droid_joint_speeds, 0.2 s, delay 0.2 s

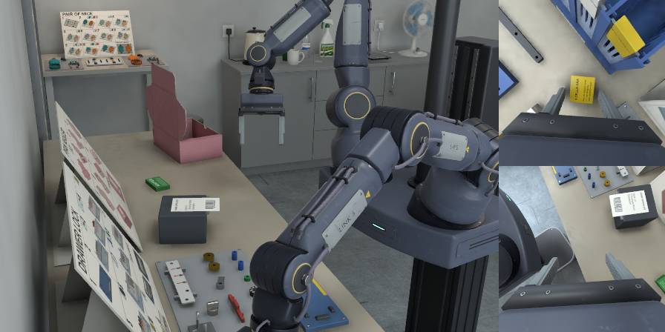R joints 22 -10 -14 131 11 51 -105, 278 -292 181, 23 40 -89, 87 -50 0, 90. L joints 6 69 -26 42 -1 52 20, 695 387 22, 21 14 -97, 55 -84 0, 63. Torso joints 533. Base. Camera 1049 934 659, -48 -80 -35, -86 51 1

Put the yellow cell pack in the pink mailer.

[0.00, 0.00, 0.00, 0.00, 0.00, 0.00, 0.00, 0.18, 0.00, 0.01, 0.00, -0.02, 0.00, 0.02, 0.01, 0.70, 0.000, 0.000, 0.000, 0.00]
